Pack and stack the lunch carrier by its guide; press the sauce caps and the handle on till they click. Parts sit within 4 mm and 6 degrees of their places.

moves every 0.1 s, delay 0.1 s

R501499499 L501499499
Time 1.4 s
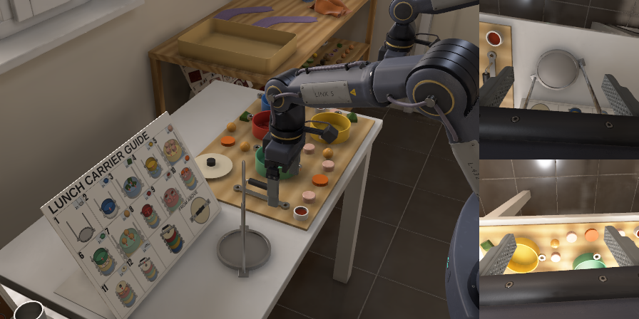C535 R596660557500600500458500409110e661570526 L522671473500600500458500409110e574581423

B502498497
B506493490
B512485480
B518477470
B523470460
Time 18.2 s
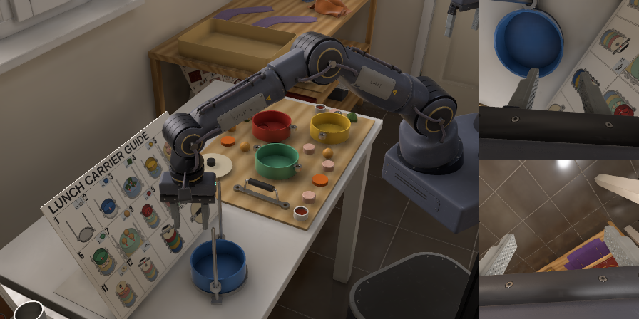C535 R676660662500600500413500451110e711570599 L473688466500600500400500504050e539606501

L520454525
L524461531
L528468536
L530478540
L532485543
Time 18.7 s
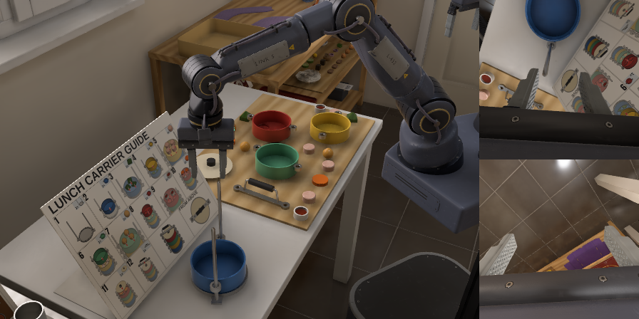C535 R676660662500600500413500451110e711570599 L484665481500600500400500504050e554586510

L533492544
L534497545
L533501545
L533505545
L532508543
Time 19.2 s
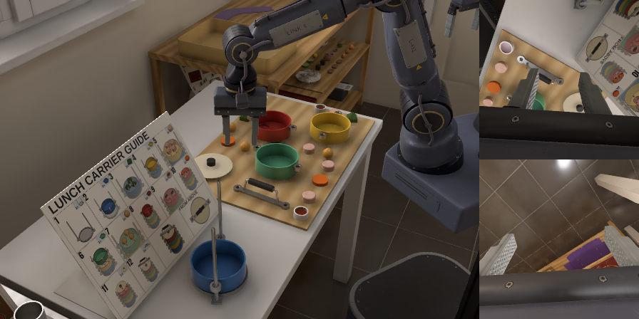C535 R676660662500600500413500451110e711570599 L501661506500600500400500504050e573573513

L533510544
L533511544
L532512543
L528511537
L523509530
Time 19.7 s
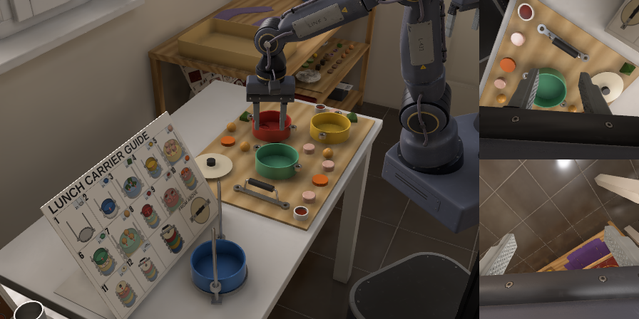C535 R677660662500600500413500451110e711570599 L518667530500600500400500504050e584570511

L514505518
L506501507
hold
hold
hold
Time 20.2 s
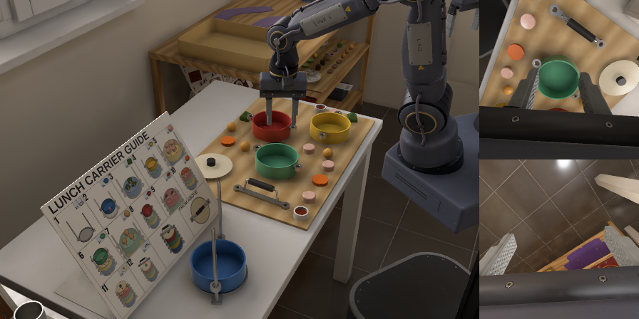C535 R677660662500600500413500451110e711570599 L524670539500600500400500504050e584570510

L509505511
L519510524
L526513534
L529515540
L532515543
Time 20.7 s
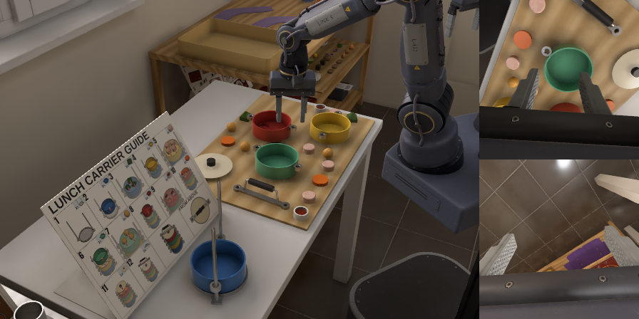C535 R677660662500600500413500451110e711570599 L533675551500600500400500504050e583570511

L532514543
L532514543
L533515544
L532515544
L533515544501500500500
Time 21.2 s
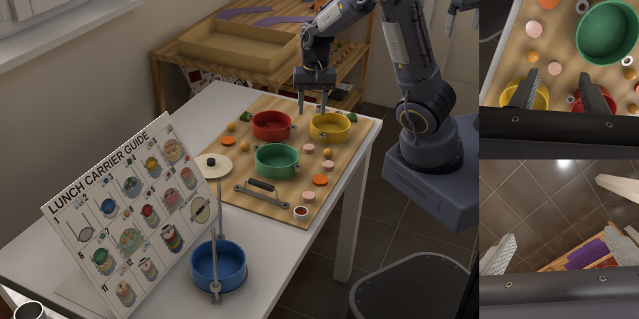C535 R677660662500600500413500451110e711570599 L550683575500600499400500504050e574573519

L533514544
L532514542
L531515543
L532516543e491515545
L531516542
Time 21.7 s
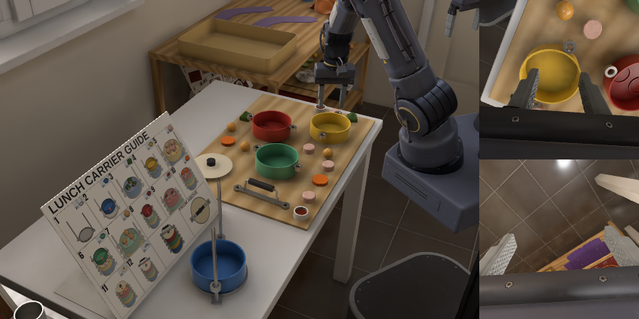C535 R677660662500600500413500451110e712570599 L567692599500600500400500504050e565578540

L532517542
L531518541
L530520541
L529523540
L527526537
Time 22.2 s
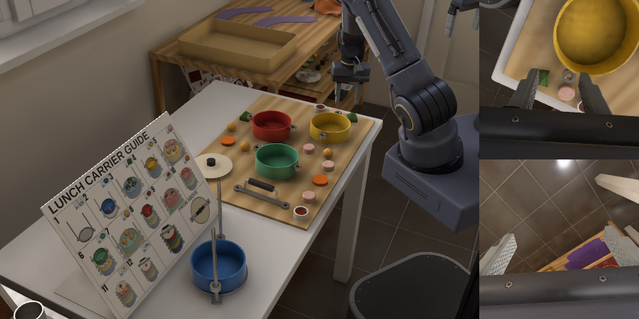C535 R677660662500600500413500451110e712570599 L584702623500600499400500504050e567588566

L519526526
L510522514
L504513505
hold
hold
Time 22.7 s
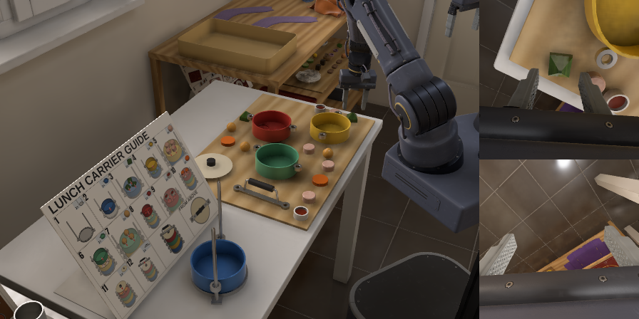C535 R677660662500600500413500451110e712570599 L591713633500600500400500504050e572598582

hold
hold
hold
L500507499500501500500
L499516499500502500500
L499520499
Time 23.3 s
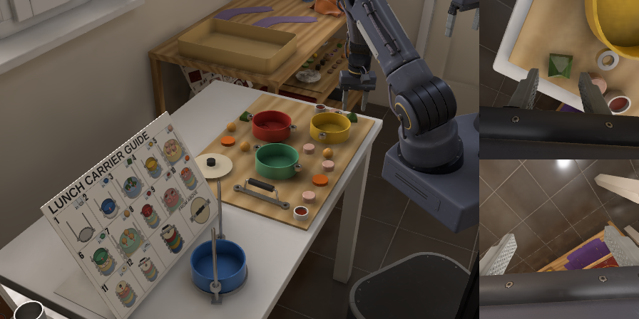C535 R677660662500600500413500451110e712570599 L591715633500600500400500505050e572599582

L500518499
L500514499
L500509499
L500505499
hold
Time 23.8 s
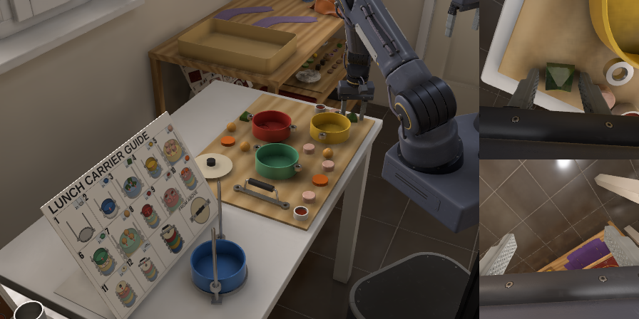C535 R677660662500600500413500451110e712570599 L591723633500600500400500505050e572604587

hold
hold
L500499499500500500479
hold
hold
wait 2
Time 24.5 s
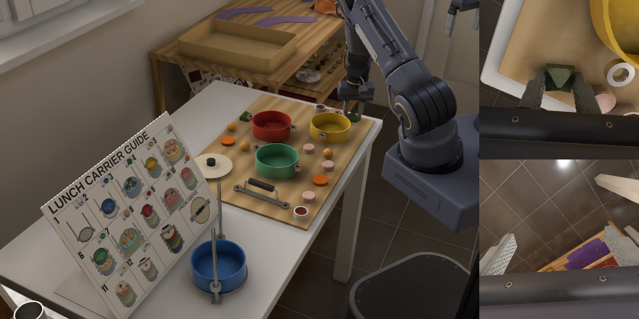C535 R677660662500600500413500451110e712570599 L591724633500600500400500506033e572604587

hold
L500493499
L500481499500500500494
L499467498
L499457497e494478477
L495454489
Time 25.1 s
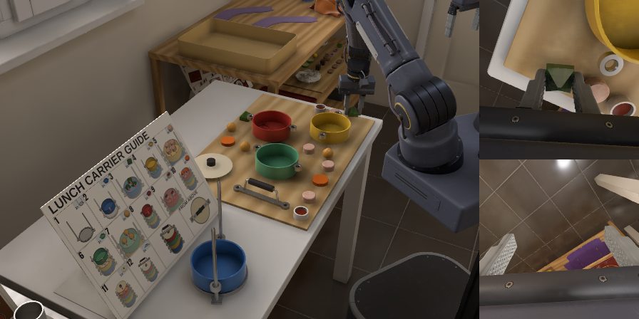C535 R677660662500600500413500451110e712570599 L590716633500600500400500505032e572599583

L487458477500499500500
L480464467500498500500
L475471462500497500500
L472476459500496500500
L470480458499496500500
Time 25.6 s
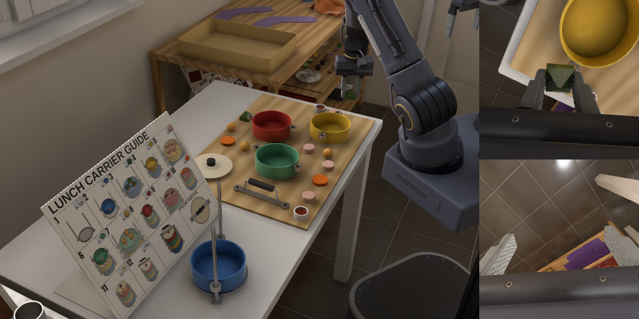C535 R677660662500600500413500451110e712570599 L583695620500600501400500503032e567585562

L469483458499496500500
L468484457499495500500
L467485457500495500500
L467487458500495500500
L467488457499495500500
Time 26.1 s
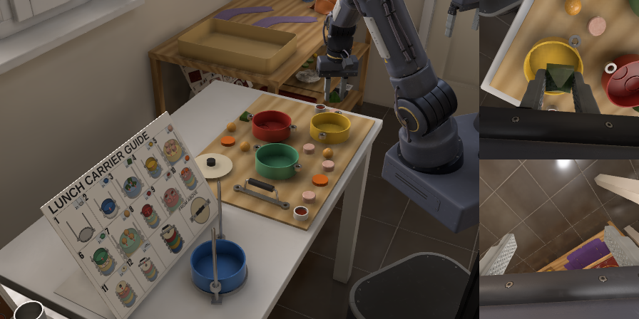C535 R677660662500600500413500451110e712570599 L566685597500600501400500494032e567576536

L466489457499496500500
L467490457500496500500
L467490457500495500500
L468491457499495501500
L469491456499495501500
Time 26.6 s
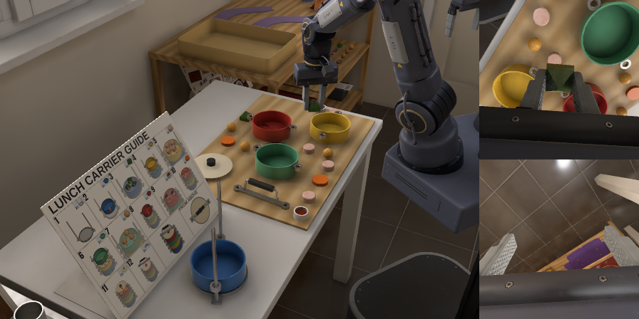C535 R677660662500600500413500451110e712570599 L547680574501600501401501486032e575572518

L470491454500495500500
L471492454500496500500
L472493453500496501500
L474493452499495501500
L475493450499495500500
